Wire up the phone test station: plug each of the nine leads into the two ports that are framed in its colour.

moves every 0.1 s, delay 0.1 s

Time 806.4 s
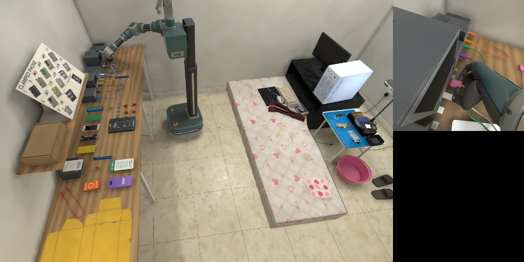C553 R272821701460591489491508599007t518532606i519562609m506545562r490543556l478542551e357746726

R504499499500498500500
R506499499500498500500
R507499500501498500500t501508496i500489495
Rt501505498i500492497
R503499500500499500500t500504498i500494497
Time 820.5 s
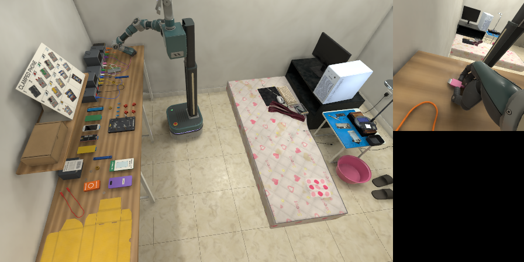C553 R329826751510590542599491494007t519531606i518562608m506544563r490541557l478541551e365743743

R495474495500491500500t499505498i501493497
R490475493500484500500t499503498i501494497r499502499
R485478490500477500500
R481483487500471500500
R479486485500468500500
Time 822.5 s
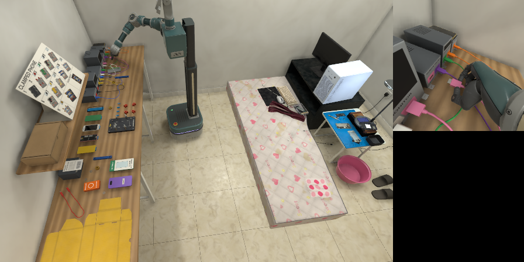C553 R280820722460592503487491599007t519531606i518562608m506545562r490543556l478542551e358732735

Rt500509496i502490495
Rt500505497i501494497
Rt500504498
hold
hold
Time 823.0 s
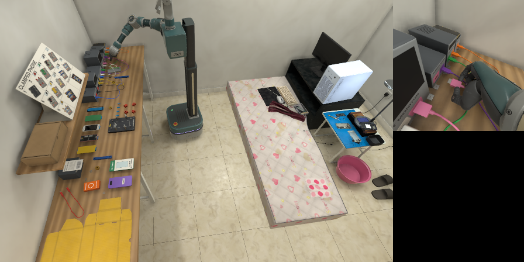C553 R279820721460591503487491599008t519531606i518562608m506545562r490543556l478542551e358733733

hold
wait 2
R496499498500500499500
R491499497500499499500
R488499497501499499500
R489499498501499499500
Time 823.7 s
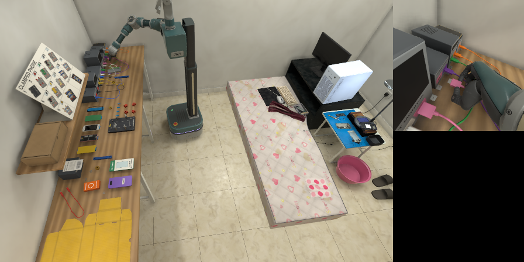C553 R275820721461592503487491599008t519531606i518562608m506545562r490543556l478542551e357734731

R489499497501499499500
R490499497501499499500
hold
R499499499
hold
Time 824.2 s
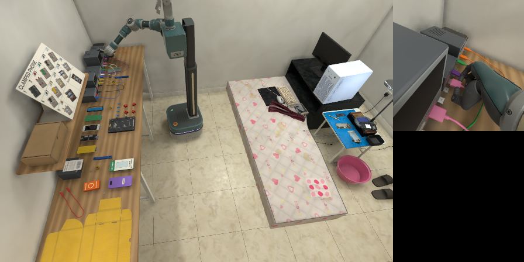C553 R271821720462593504485490598008t519531606i518562608m506545562r490543556l478542551e355735727

hold
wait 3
R500499499
R498499499
R497499498
R497499498500501500500
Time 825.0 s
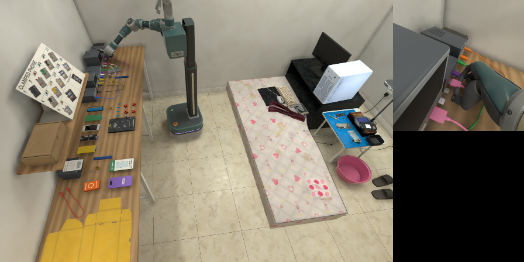C553 R270821720462593504485490598008t519531606i518562608m506545562r490543556l478542551e355736726

Rt500505497
Rt500506497i501493497
Rt501507496i502492496
Rt501508496i502491496
Rt501509495i502489495
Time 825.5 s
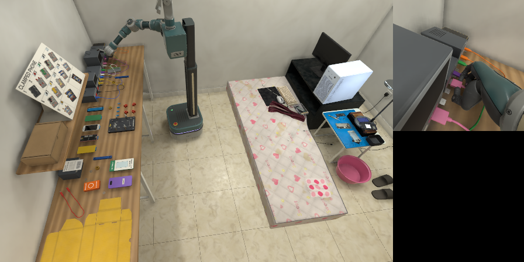C553 R270821720462593504486490599007t518532606i518562608m506545562r490543556l478542551e355736725

Rt501510495i502488494
hold
hold
hold
Rt502517490i503482489m500500501r500500501
Rt504526484i506475482
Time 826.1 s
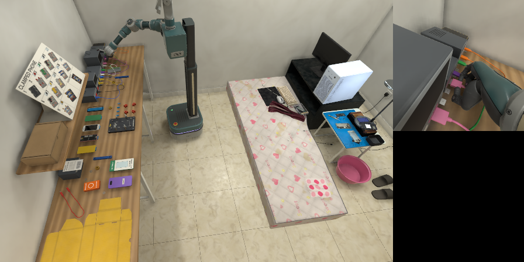C553 R270821720462593504486490599007t518532606i519562608m506545563r490543556l478542551e355736725

R497499497500502500500t504526483i505474481
R495499496500504500500t504528482i505472480r500500499
R493498496500505500500
R492498496500505500500m500500499
R494499497
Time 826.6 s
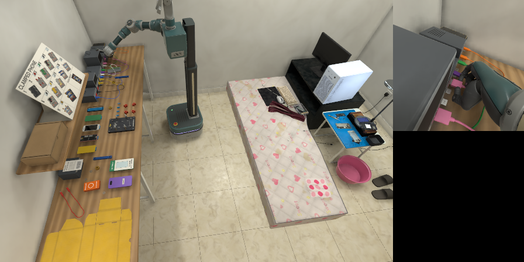C553 R268820719463593506492490599007t517532606i518563609m506545563r490543556l478542551e353738720

hold
hold
hold
hold
hold
hold
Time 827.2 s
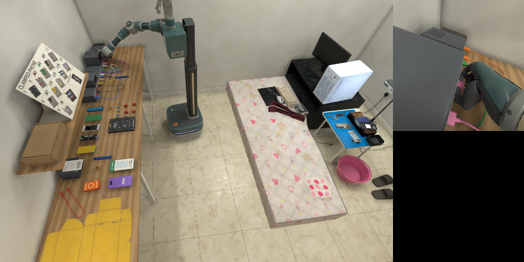C553 R267821719463593507494490599007t517533606i518563609m506545562r490543556l478542551e353738719

R499499498499498505500
R499499498499496509500
R499499499499496508500
hold
hold
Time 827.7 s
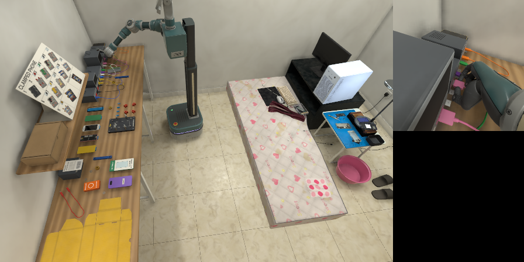C553 R267821719455589505491490599007t518533606i518563609m506545562r490543556l478542551e354737723

hold
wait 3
R500499499t503520488i504478487
R501499499t501506497i501493497
Rt500499500i500501500
R501499499t500499500i500502500
